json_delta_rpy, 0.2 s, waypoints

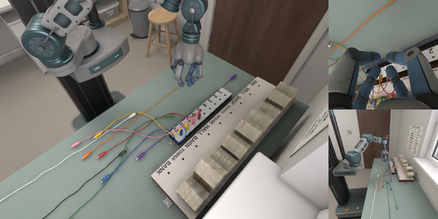R 517 163 869, 6 -21 -98, 99 11 4, 22, tips 0 -21 157, 21 0 157, 0 20 157, -20 0 157. Camera 841 -270 1404, -43 41 -80, 74 68 -5

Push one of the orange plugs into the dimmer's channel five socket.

{"arm": {"position": {"x": -15.5, "y": 14.9, "z": -1.3}, "rotation": {"roll": 3.8, "pitch": 2.8, "yaw": -7.9}, "thumb": {"thumb_x": 0.0, "thumb_y": -0.1, "thumb_z": 0.1}, "index": {"index_x": 0.4, "index_y": 0.0, "index_z": 0.0}, "middle": {"middle_x": 0.0, "middle_y": 0.4, "middle_z": 0.2}, "ring": {"ring_x": -0.2, "ring_y": 0.0, "ring_z": 0.0}}}
